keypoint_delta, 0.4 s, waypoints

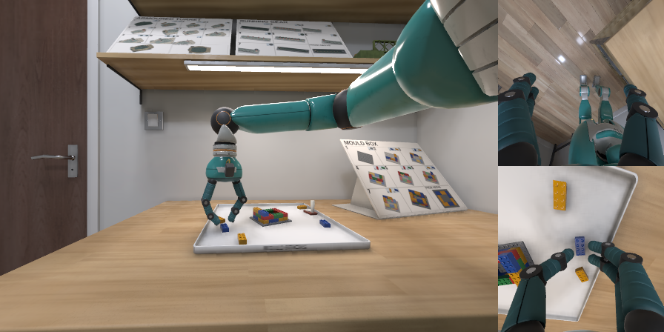R -62 124 412, -1 100 -1, -94 -2 -33, 20, tips 0 -19 146, 12 19 147, -12 18 147. L -377 -58 59, 0 100 0, 70 0 72, 126, tips 0 75 145, 12 -74 147, -12 -74 147. Base. Head -46 0. Camera 161, 0 0 100, 100 0 0

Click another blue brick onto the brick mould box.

R500504501506499501497499498t500500500i500500500m500500500 L500500500 B500500500 E501500
